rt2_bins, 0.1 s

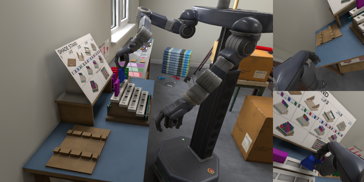R 544 -163 260, 3 -2 -100, 73 -68 4, 11, tips 15 34 124, 24 60 125, 6 60 124, -10 43 56, -22 42 51. L 503 329 182, 0 0 -100, -98 21 0, 58, tips 15 -10 124, 24 -84 126, 7 -83 126, -10 -40 66, -21 -39 60. Base. Camera 860 795 644, -35 -81 -47, -92 38 5

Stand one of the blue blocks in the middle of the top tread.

0 133 139 127 128 128 141 255 128 128 128 128 128 128 128 128 128 128 128 128 128 128 128 128 128 128 128 128 128 100 128 128 128 128 128 128 128 128 128 128 128 128 128 128 128 128 128 128
